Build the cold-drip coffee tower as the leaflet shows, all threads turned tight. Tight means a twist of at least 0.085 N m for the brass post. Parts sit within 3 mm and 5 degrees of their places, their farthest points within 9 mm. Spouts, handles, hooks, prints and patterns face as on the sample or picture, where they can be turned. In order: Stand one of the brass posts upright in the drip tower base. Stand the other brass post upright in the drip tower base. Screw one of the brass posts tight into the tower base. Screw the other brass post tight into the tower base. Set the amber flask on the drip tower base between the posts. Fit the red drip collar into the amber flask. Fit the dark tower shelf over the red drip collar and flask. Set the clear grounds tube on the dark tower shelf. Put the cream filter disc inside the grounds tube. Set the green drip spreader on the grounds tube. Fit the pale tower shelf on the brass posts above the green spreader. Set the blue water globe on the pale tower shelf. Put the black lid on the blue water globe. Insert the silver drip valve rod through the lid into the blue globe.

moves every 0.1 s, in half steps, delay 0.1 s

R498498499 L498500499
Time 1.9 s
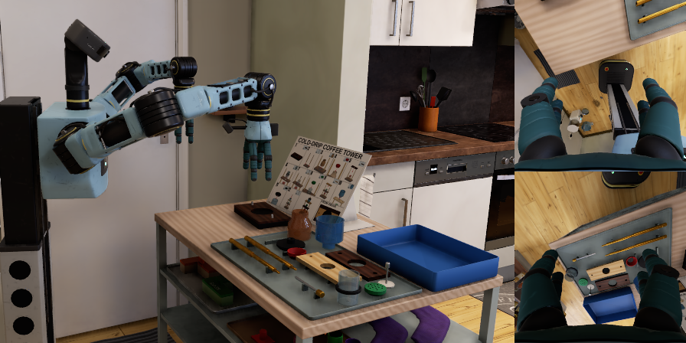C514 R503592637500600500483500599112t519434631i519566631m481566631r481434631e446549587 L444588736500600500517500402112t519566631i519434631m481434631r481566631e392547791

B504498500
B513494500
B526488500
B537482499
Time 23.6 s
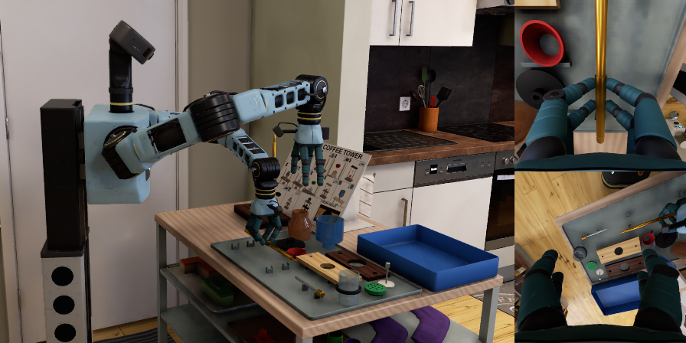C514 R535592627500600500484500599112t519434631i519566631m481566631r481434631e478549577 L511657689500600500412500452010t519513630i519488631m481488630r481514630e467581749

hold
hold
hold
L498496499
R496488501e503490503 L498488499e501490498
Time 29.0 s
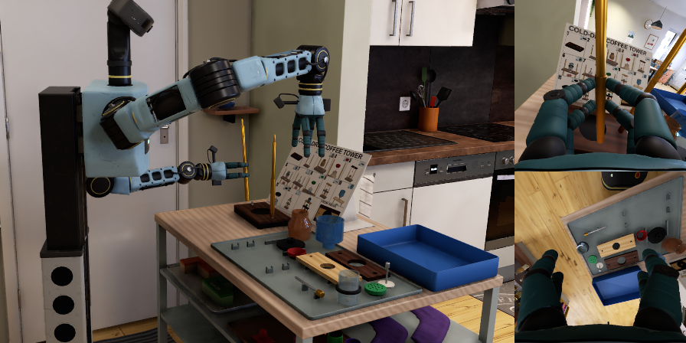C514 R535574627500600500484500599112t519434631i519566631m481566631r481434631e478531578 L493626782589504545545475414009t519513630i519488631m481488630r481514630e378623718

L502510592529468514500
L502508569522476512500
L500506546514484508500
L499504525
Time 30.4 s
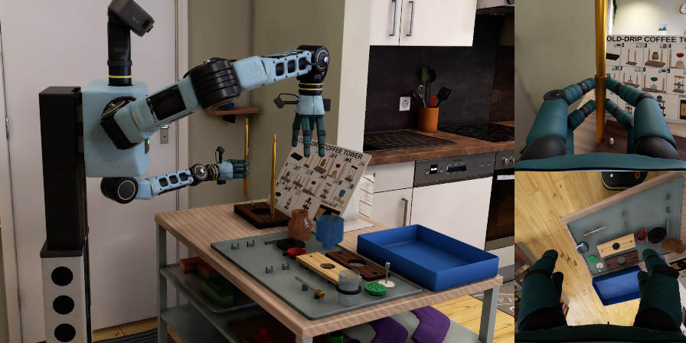C514 R535574628500600500484500599112t519434631i519566631m481566631r481434631e478531578 L494629803577501564564499423009t519513630i519488631m481488630r481514630e395627716

L537516477
L530522481502500501500
L518516488
hold
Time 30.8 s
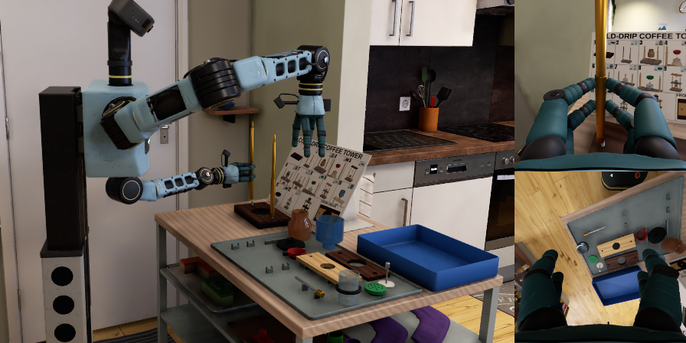C514 R535574627500600500484500599112t519434631i519566631m481566631r481434631e478531578 L499632800577500564564501423009t519513630i519488631m481488630r481514630e399627714

hold
hold
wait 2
L500500500
L499502502
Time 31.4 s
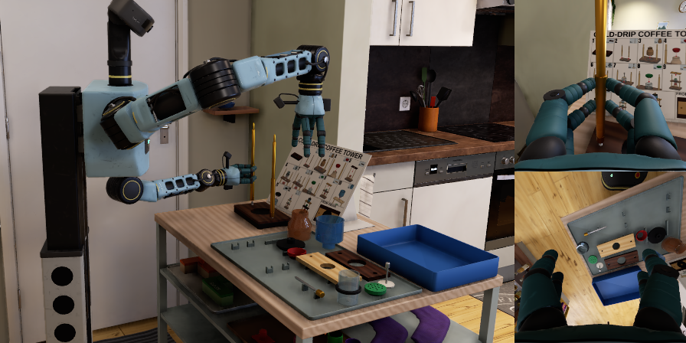C514 R535574627500600500484500599112t519434631i519566631m481566631r481434631e478531578 L500632799577500564564501423009t519513630i519488631m481488630r481514630e399627714

L499506502
L498510501
L498516499
L496520499
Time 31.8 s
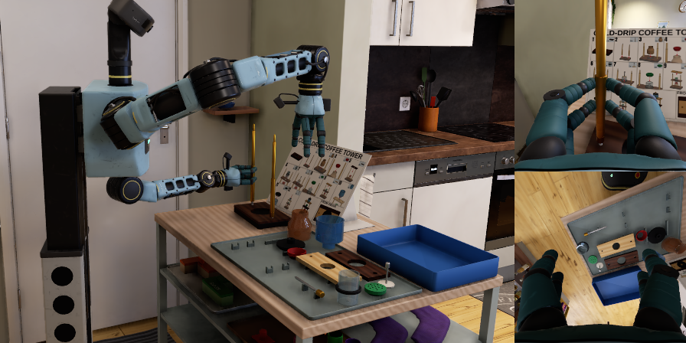C514 R535574628500600500484500599112t519434631i519566631m481566631r481434631e478531578 L500634800577500564564501423009t519513630i519488631m481488630r481514630e399627715

L496516499
hold
L498502499t500484493i500526485m500521489r500478490
hold
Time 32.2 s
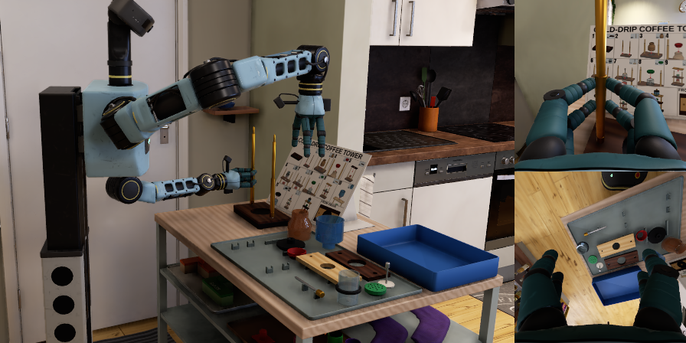C514 R535574627500600500484500599112t519434631i519566631m481566631r481434631e478531577 L500636800577500564564501423009t519513630i519487631m481488630r481514630e398627716

hold
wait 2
Le495500509
hold
Le489500518
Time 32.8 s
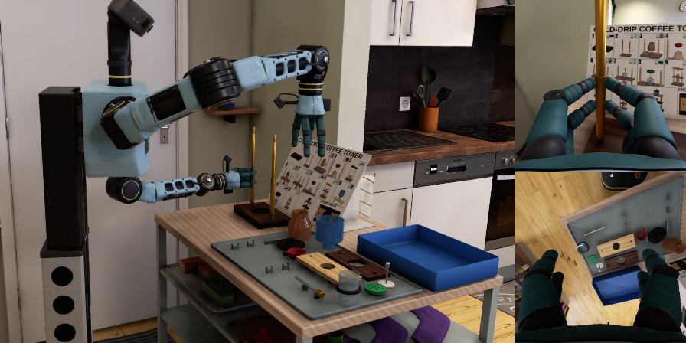C514 R535574627500600500484500599112t519434631i519566631m481566631r481434631e478531578 L500636800577500564564501423009t519513630i519487631m481488630r481514630e398627717

hold
Le475500539
L498498499e462498562
Le447492595
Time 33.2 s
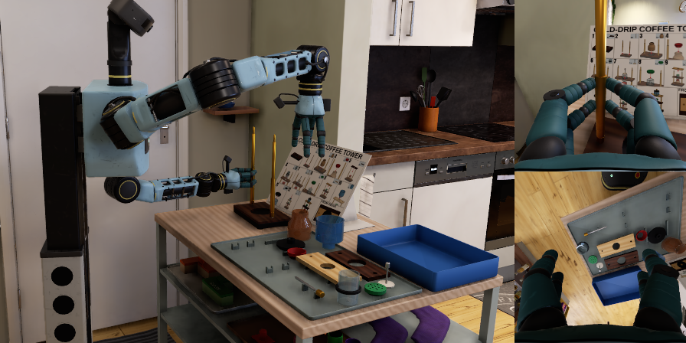C514 R535574627500600500484500599112t519434631i519566631m481566631r481434631e478531578 L500636800577500564564501423009t519513630i519487631m481488630r481514630e397627719

Le445482618
Le451468634
Le462456641
L500500500e478444643
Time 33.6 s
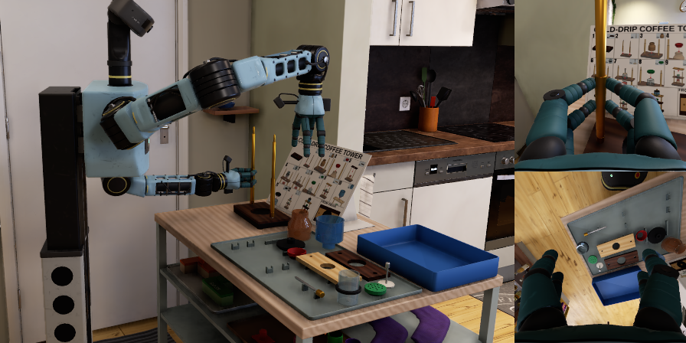C514 R535574628500600500484500599112t519434631i519566631m481566631r481434631e478531578 L500636800576500564564501424009t518513630i519487631m481488630r481514630e387625736

Le493436639
Le509426633
L501500498e524420625
Le537416614
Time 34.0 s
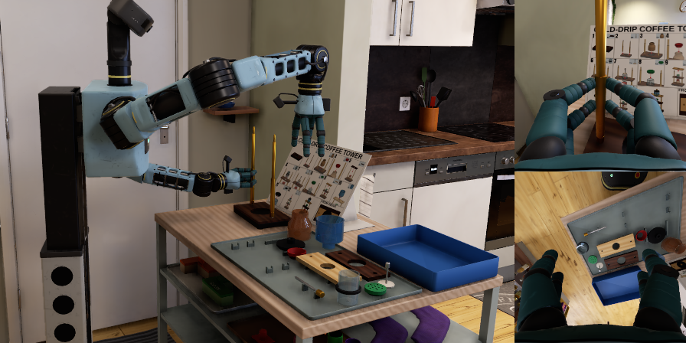C514 R535574628500600500484500599112t519434631i519566631m481566631r481434631e478531578 L500636800577500564564501423009t519513630i519487631m481488630r481514630e384615759

Le547416600
L498500499t500488495i500521490m500517492r500484493e550424582
Lt500496498i500507497m500506498r500494498e537446554
L498500499t500501500i500499500m500499500r500501500
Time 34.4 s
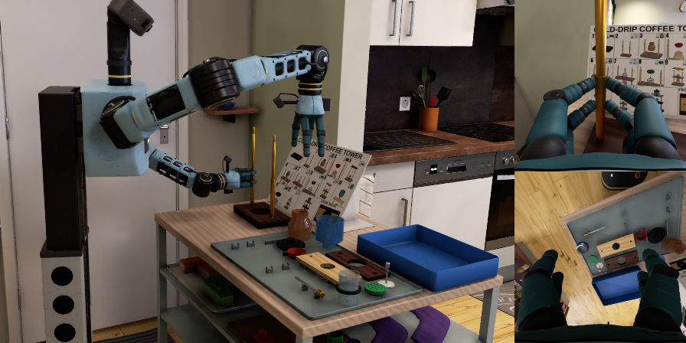C514 R535574628500600499484501599112t519434631i519566631m481566631r481434631e478531578 L500636800577500564564501423010t519513630i519487631m481487630r481514630e391601777

Lt500503500i500497500m500497500r500503500
Lt500504500i500495500m500495500r500504500
Lt500506500i500492500m500493500r500506500
Li500494500
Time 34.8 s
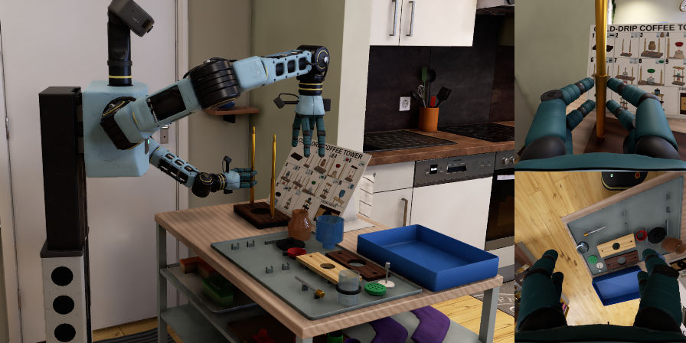C514 R535574628500600499484500599112t519434631i519566631m481566631r481434631e478531578 L500636800577500564564501423018t519518630i519483631m481484631r481518631e393598780

Lr500503500
Li500499500
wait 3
L495498496
L479490484
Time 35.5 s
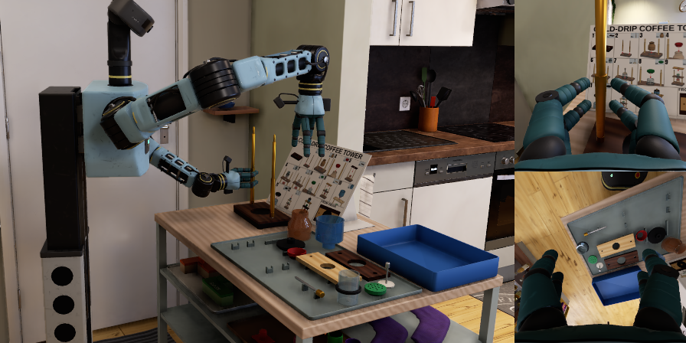C514 R535574628500600499484501599112t519434631i519566631m481566631r481434631e478531578 L500636800577500564564501423027t519522631i519478631m481479631r481522631e393598780

L463482469
L448474455
L438468448
L432466444
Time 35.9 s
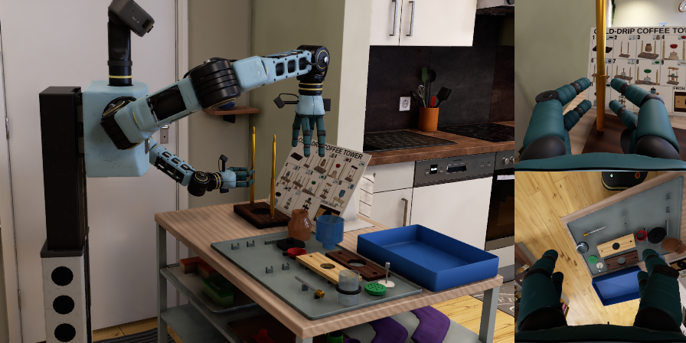C514 R535574628500600499484501599112t519434631i519566631m481566631r481434631e478531578 L496634796577500564564501423027t519522631i519478631m481479631r481522631e391595781

L433464440
L441462436497502497500
L456458432493506494500
L495450428482514489500
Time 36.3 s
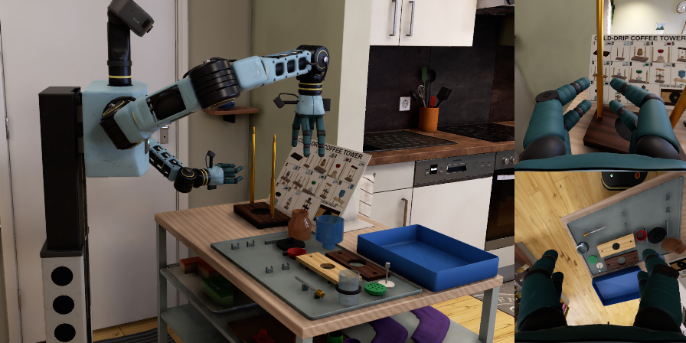C514 R535574628500600499484501599112t519434631i519566631m481566631r481434631e478531578 L485629786577501564564500423027t519522631i519478631m481479631r481522631e387588784

L537442425469522483500
L577432415458532478500
L598424406449538474500
L608420399446542471500
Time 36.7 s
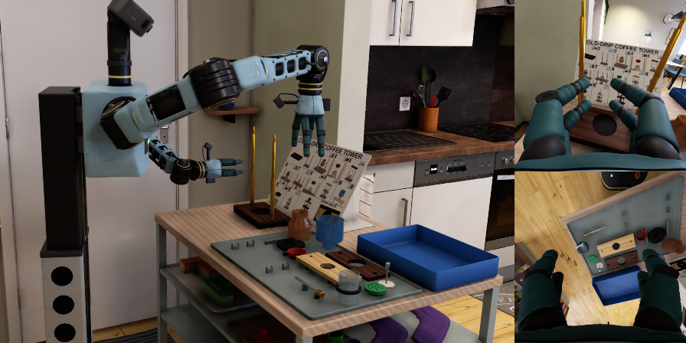C514 R535574628500600499484501599112t519434631i519566631m481566631r481434631e478531578 L488620774583503555555484418027t519522631i519478631m481479631r481522631e388585786

L612416394444544470500
L614414392444546470500
L614414392442546470500
L611416389442548470500
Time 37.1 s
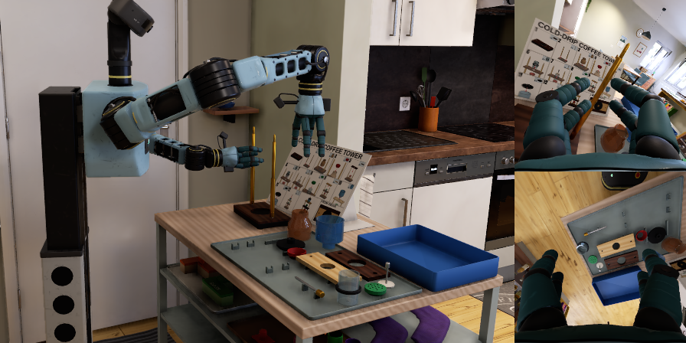C514 R535574628500600499484501599112t519434631i519566631m481566631r481434631e478531578 L507607757594503534531451418027t519522631i519478631m481479631r481522631e393595782

L608418386441548472500
L596418375441552482500
L586420366444554493500
L570422355447560506500
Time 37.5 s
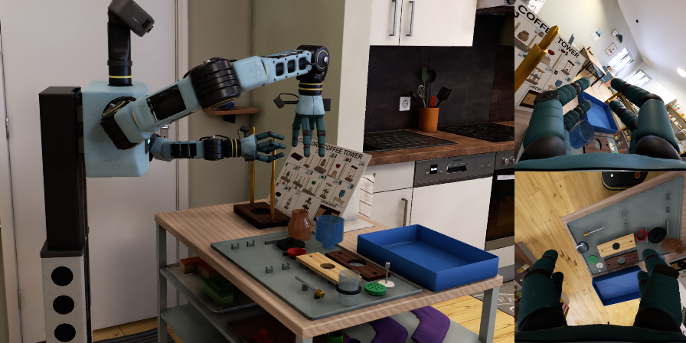C514 R535574628500600499484501599112t519434631i519566631m481566631r481434631e478531578 L526594738599495509502424435027t519522631i519478631m481479631r481522631e407606775

L557426350448562515500
L548430345451566522500
L542434344450566526500
L538446346451566536500e617424488
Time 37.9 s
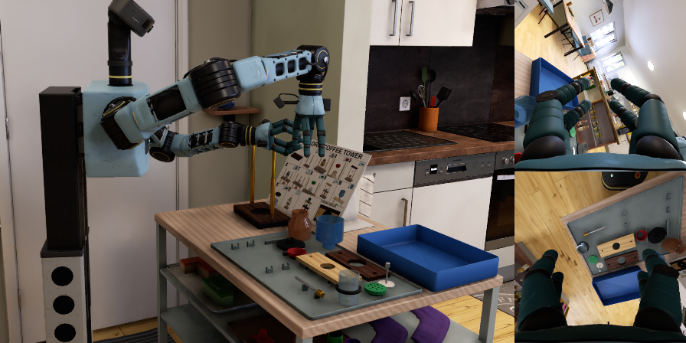C514 R535574628500600499484501599112t519434631i519566631m481566631r481434631e478531577 L537583713597499477490408463027t519522630i519478631m481479631r481522631e425603772

L530460351451562551500
L521486371459552574500
L510510401470540594500e594374488
L502530449482524605500e576392481
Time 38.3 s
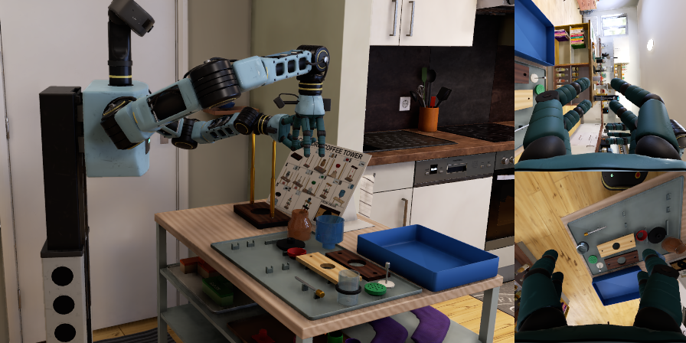C514 R535574627500600499484501599112t519434631i519566631m481566631r481434631e478531577 L543576688582511444507401491027t519522631i519478631m481479631r481522631e444590770

L496540493489510609500e553420479
L495544542496484605500e535436485
L497546586504458601500
L499544626511440596500
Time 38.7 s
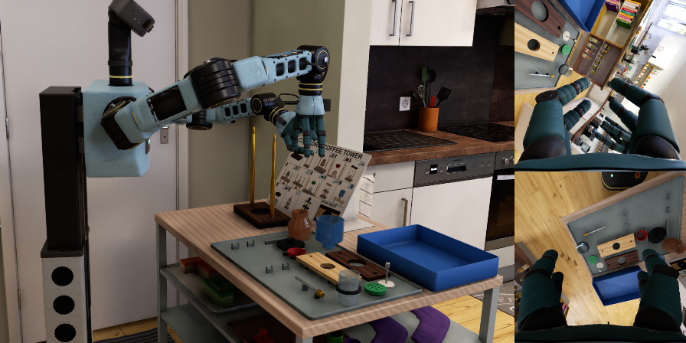C514 R535574627500600500484500599112t519434631i519566631m481566631r481434631e478531577 L543583683560548436562421498027t519522630i519478631m481479631r481522631e454575768

L498538651514430593500
L494526666511422582500
L487512671508414569500
L479496675506408553500e481462526
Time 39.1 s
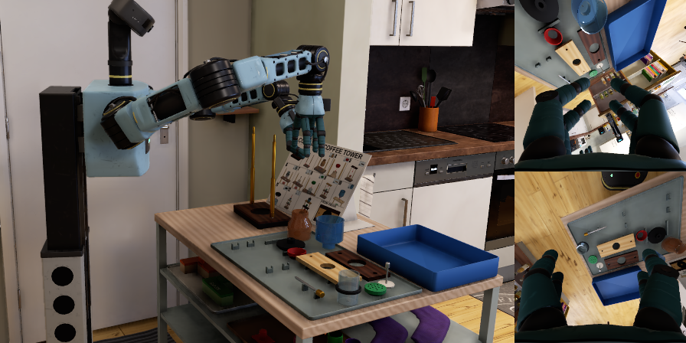C514 R535574627500600500484500599112t519434631i519566631m481566631r481434631e478531577 L543591706544580458590463524027t519522630i519478631m481479631r481522631e455567768

L473484675506406545500e478460527
L471478675507404541500e479462523
L467476674506404539500e486462515
L462474672507402537500
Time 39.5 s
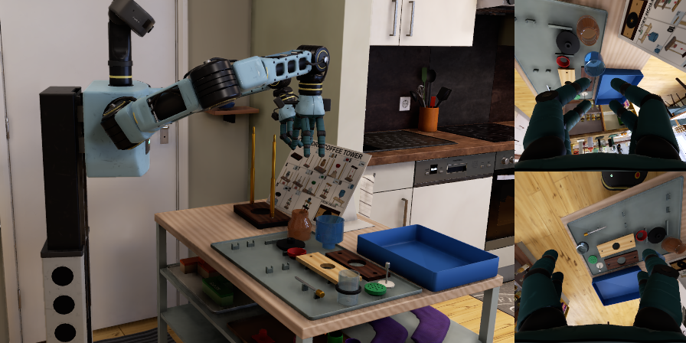C514 R535574628500600500484500599112t519434631i519566631m481566631r481434631e478531577 L539590735534592481573486567027t519522630i519478631m481479631r481522631e452561773

L456476660505406535500
L463484614503430526500
L477490562
hold
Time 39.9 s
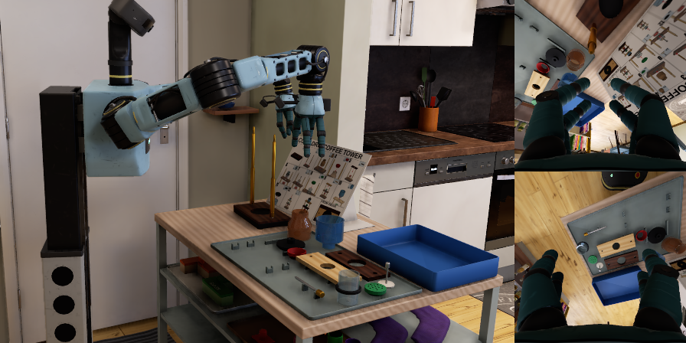C514 R535574628500600500484500599112t519434631i519566631m481566631r481434631e478531577 L533586761521598497533496594027t519522630i519478631m481479631r481522631e449556775

hold
hold
hold
L470492548496464505500
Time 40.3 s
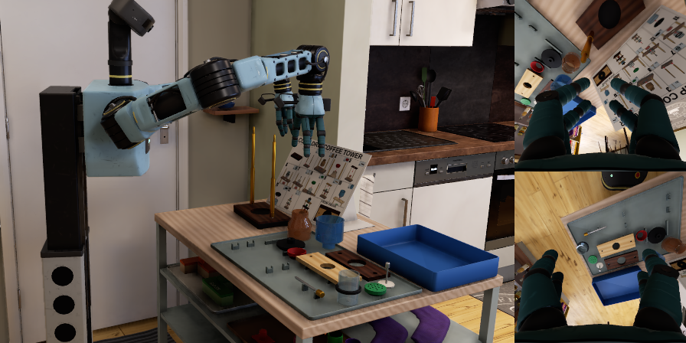C514 R535574628500600500484500599112t519434631i519566631m481566631r481434631e478531577 L532586764518598499527496596027t519522630i519478631m481479631r481522631e449555775

L441484596495428511500
L415478630492402514500
L405478636491396516500
L408482624492402514500
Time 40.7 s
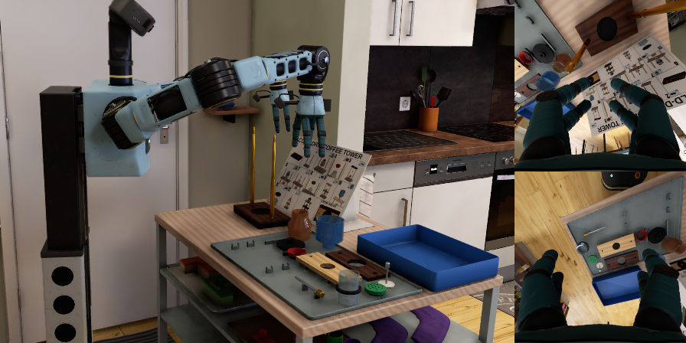C514 R535574627500600500484500599112t519434631i519566631m481566631r481434631e478531577 L525584776514599501496499600027t519522630i519478631m481479631r481522631e444555779

L419484608494412515500e463484521
L432486589494426513500e475486514
L445486574497440512500
L456488556497454510500
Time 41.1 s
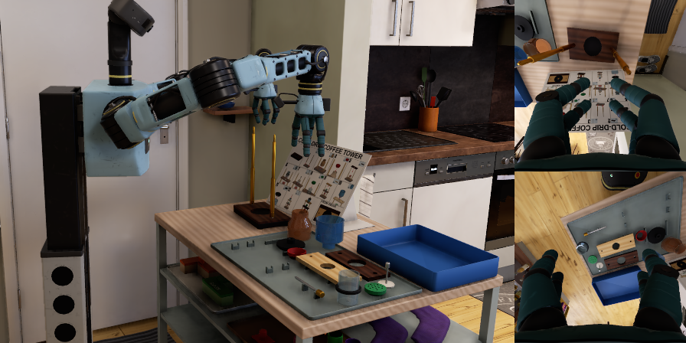C514 R535574628500600499484501599112t519434631i519566631m481566631r481434631e478531577 L511582795505600501447501585027t519522630i519478631m481479631r481522631e437553784

L466492541498466506500
L479496523499480504500
L489498509
hold
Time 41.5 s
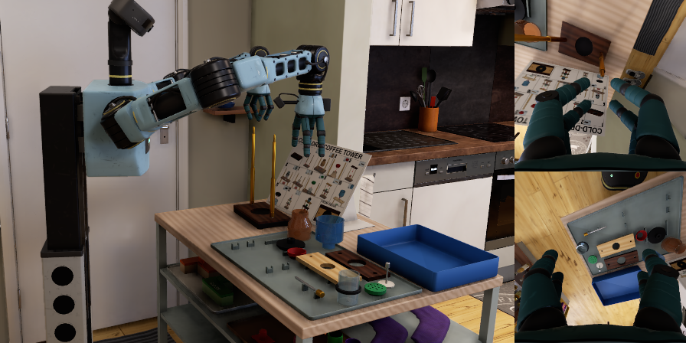C514 R535574628500600499484501599112t519434631i519566631m481566631r481434631e478531577 L505580803500600500429500571027t519522630i519478631m481479631r481522631e435553785

hold
hold
hold
L497498497
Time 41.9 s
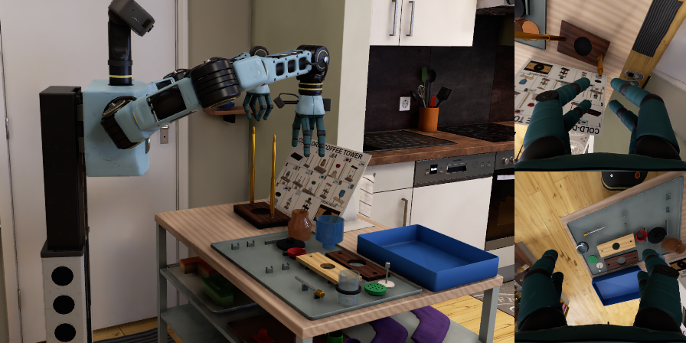C514 R535574628500600499484501599112t519434631i519566631m481566631r481434631e478531577 L505580804500600500428500570027t519522630i519478631m481479631r481522631e435552785

L497498495
hold
hold
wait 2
L496512499500486500500t500496500i500504500m500504500r500496500
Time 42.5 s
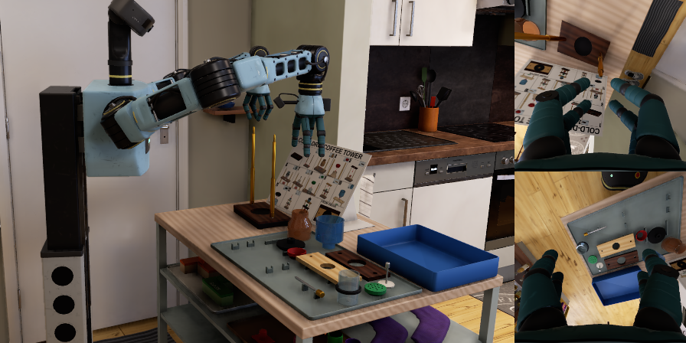C514 R535574628500600499484501599112t519434631i519566631m481566631r481434631e478531577 L505580803500600500429500570027t519522630i519478631m481479631r481522631e435553785

L496526501500474500500
L493542502500462500500t500501500i500502500m500501500r500499500
L493552504500458500500t500496499i500508498m500508498r500492498
L491560502500456500500t500501500i500501500m500500501r500499500
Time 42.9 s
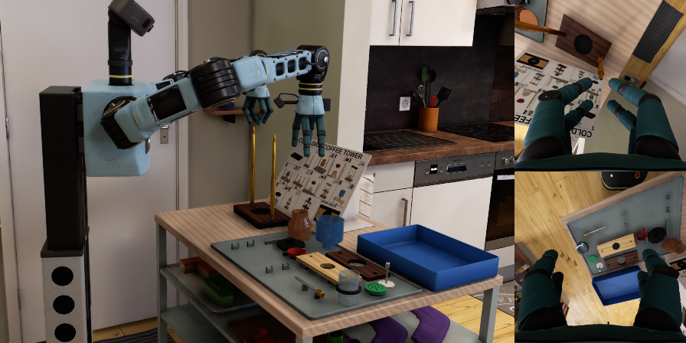C514 R535574628500600499484501599112t519434631i519566631m481566631r481434631e478531577 L504585804500600500419500559021t519519630i519482631m481482631r481519631e434554785

L491562502500456500500t500494499i500509497m500509497r500491497
L492554500501462498500t500502501i500499501m500499501r500501501
L494542500501470498500t500496499i500507498m500507498r500493498
L494524498t500501501i500495502m500495502r500505502
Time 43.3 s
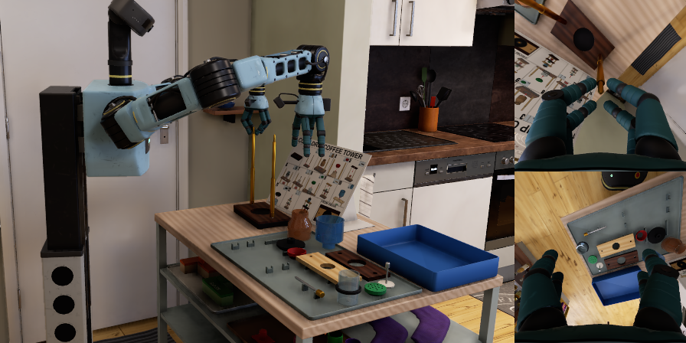C514 R535574628500600499484501599112t519434631i519566631m481566631r481434631e478531577 L503595805500600500407500538014t519517630i519487630m481487630r481514630e431558787

Lt500501501i500495501
L497500497500498500500i500494501m500495501
Li500497500
Li500499500m500499500r500501500
hold
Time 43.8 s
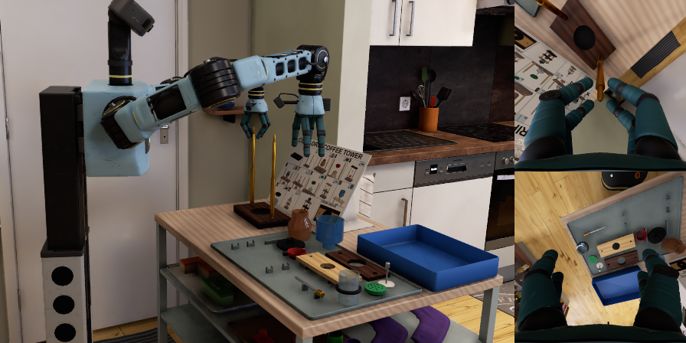C514 R535574628500600499484501599112t519434631i519566631m481566631r481434631e478531577 L503597805500600500406500533019t519517631i519482631m481483631r481517631e430559787

Lt500495500i500505500m500505500r500495500
L499498498500502500500
L499498498500504500500t500495500m500505500r500495500
L499498498500506500500t500496500i500505500m500504500r500496500
L499498498500508500500t500492496i500512495m500512495r500488495
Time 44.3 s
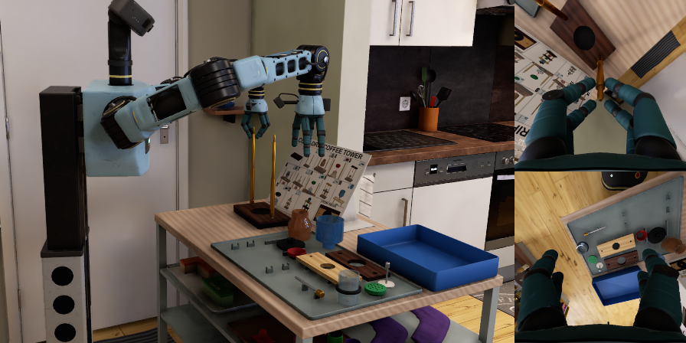C514 R535574628500600499484501599112t519434631i519566631m481566631r481434631e478531577 L503597805500600500406500534011t519513631i519486631m481487631r481513631e430559787

L501500498500510500500t500482490i500527485m500526485r500473485
L504500495500534500500t500477486i500533478m500530479r500469478
L509498490500576500500t500480489i500530481m500524484r500476483
Re503500505 L512496487500614500500t500479489i500531481m500525484r500475483e516492494
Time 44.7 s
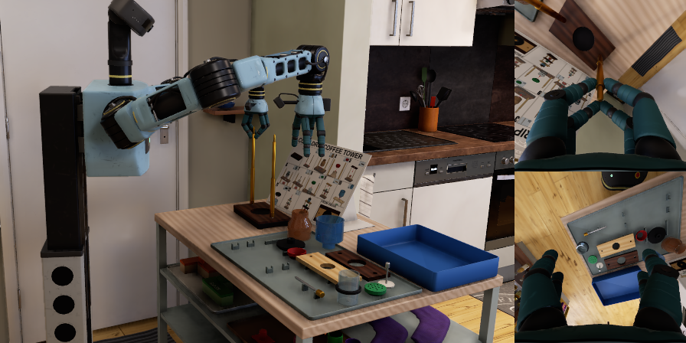C514 R535574628500600499484501599112t519434631i519566631m481566631r481434631e478531577 L503597805500600500409500541005t519510630i519489630m481495628r481505628e430559787

L513496481500638500500t500478488i500533479m500527482r500473482
L512496478500644500500i500533478m500527481r500473481
L507496475500648500500
L502496471500648500500
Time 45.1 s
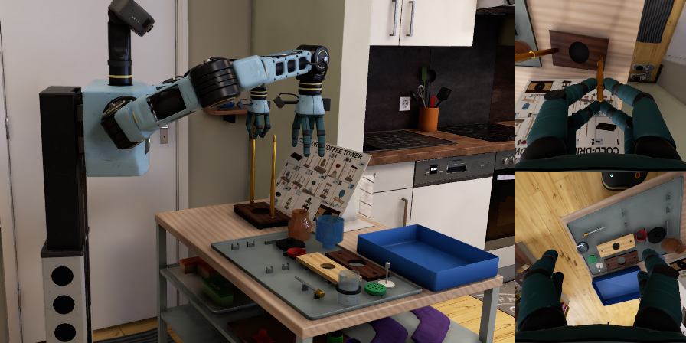C514 R535574628500600499484501599112t519434631i519566631m481566631r481434631e478531577 L505597802500600500456500590005t519510630i519489630m481495628r481505628e432559786

L497496472500648500500i500532479m500526482r500474482
L493496473500648500500e495498505
L486496474500648500500e493498504
L482496476500648500500e488498507
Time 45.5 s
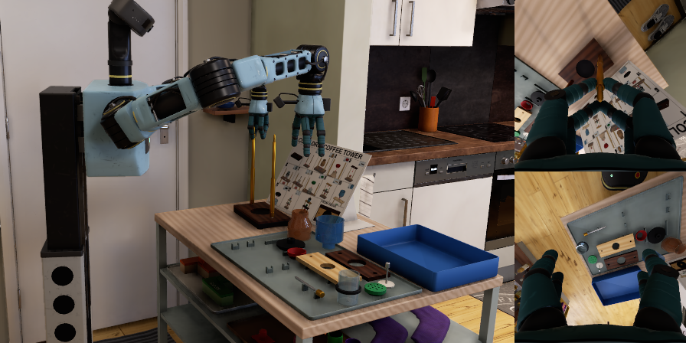C514 R535574628500600499484501599112t519434631i519566631m481566631r481434631e478530577 L506597799500600500539500592005t519510630i519489630m481495628r481505628e431559787

L479496480500648500500e486500507
L481496485500622500500e486500507
L487496488500578500500e495500503
Le502500501
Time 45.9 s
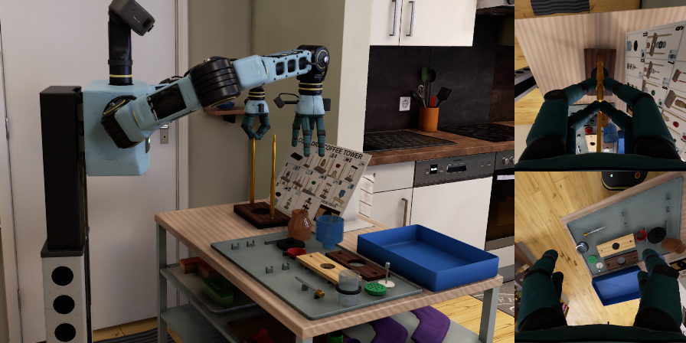C514 R535574628500600499484501599112t519434631i519566631m481566631r481434631e478530577 L503598796500600500594500535005t519510630i519489630m481495628r481505628e428559788

hold
hold
Lt499479489i501532479
Lt499484492i501525486m500520488r500480488
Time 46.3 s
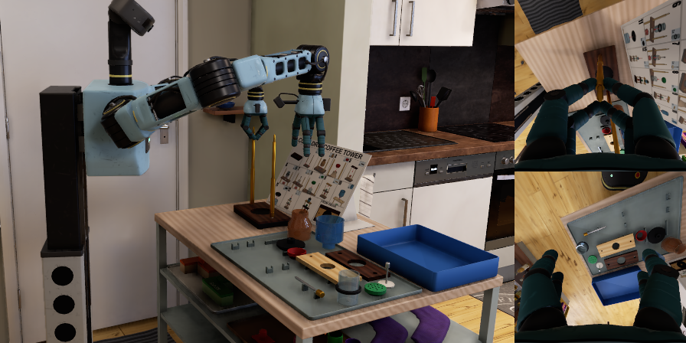C514 R535574628500600499484501599112t519434631i519566631m481566631r481434631e478530577 L502598796500600500598500519005t519510630i519489630m481495628r481505628e428559788

L498496493502496501500t500494498i500509497m500507497r500493497
L498496493502494501500t500501500i500499500m500499500r500501500
L498496493500492500500t500503500i500497500m500497500r500503500
L500498494500482500500t500504500i500496500m500496500r500504500
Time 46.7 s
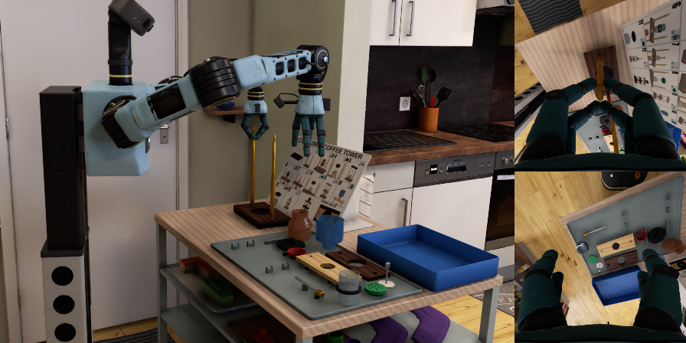C514 R535574628500600499484501599112t519434631i519566631m481566631r481434631e478530577 L503597796500600500598500520008t520512630i519488631m481494629r481506629e428559788

L506498500500442500500
L511500505500398500500t500501500i500499500m500497500r500503500
Re503500505 L515498512500364500500t500501500i500499500m500495501r500505501e523496490
L514498516500350500500t499502500i500499500m500494502r500506502e522494489
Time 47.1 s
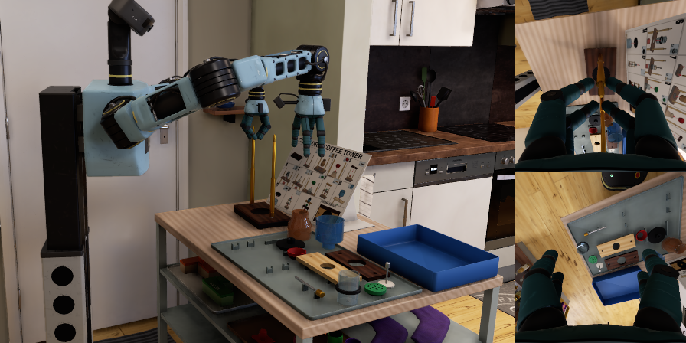C514 R535574628500600499484501599112t519434631i519566631m481566631r481434631e478530577 L504597796500600500589500545015t519515630i519484631m481490629r481510629e429559788

L511498520500346500500
L507498521500344500500i500499500m500496501
L500498523502344501500m500497501r500502501
L494498523502344501500i500499500r500502500
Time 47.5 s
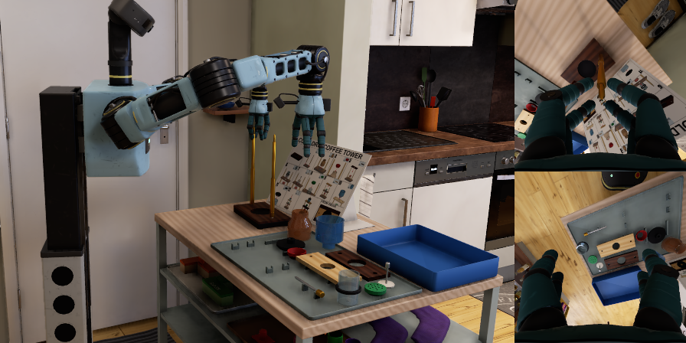C514 R535574628500600499484501599112t519434631i519566631m481566631r481434631e478530577 L506597799500600500523500597017t519517630i519483631m481485630r481515631e432558786

L490498520500344500500
L485498519501344498500r500501500e493500504
L479498515501344498500e488500507
L476498512500344500500e485500508
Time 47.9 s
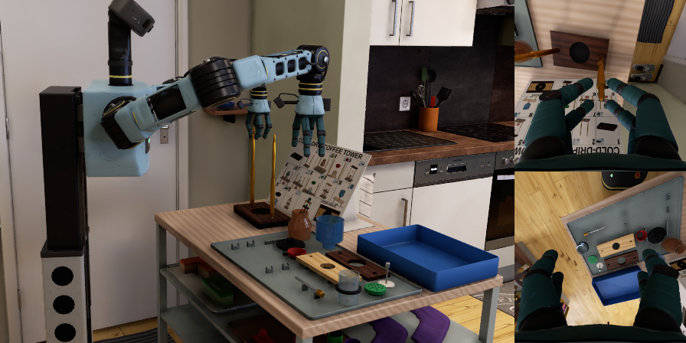C514 R535574628500600499484501599112t519434631i519566631m481566631r481434631e478530577 L505597803500600500438500579018t519517630i519483631m481483631r481517631e432559786

L473500507500344500500e483502508
L473498501500344500500t500500501e481502507
L472498495500344500500e479502509
L474498489500344500500e479502507
